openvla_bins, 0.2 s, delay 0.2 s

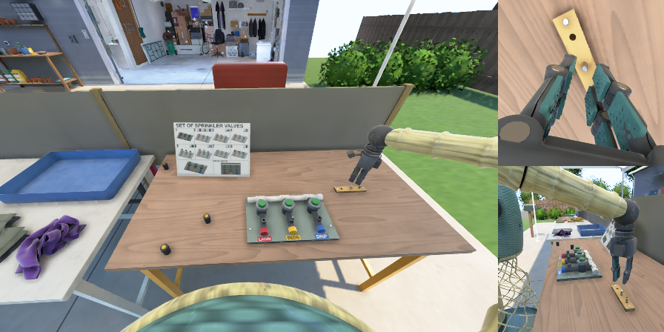R 521 58 806, 0 76 65, 60 -51 61, 23. Base. Head 0 41. Camera 665, 0 -76 -65

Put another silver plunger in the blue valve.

135 133 137 129 129 129 53 128 128 128 128 128
